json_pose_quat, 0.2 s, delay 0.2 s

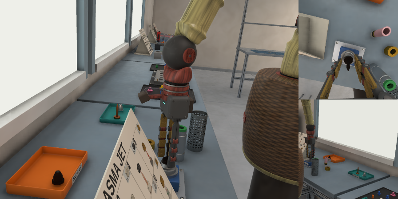R 430 387 96, -1 -1 -100, 44 -90 0, 45. Camera 349 1022 460, 21 -92 -31, -97 -25 8
{"arm": {"position": [0.430, 0.387, 0.096], "rotation": [0.002, 0.974, 0.225, -0.004], "gripper": 0.045}}

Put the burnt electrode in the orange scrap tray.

{"arm": {"position": [0.430, 0.387, 0.097], "gripper": 0.006}}
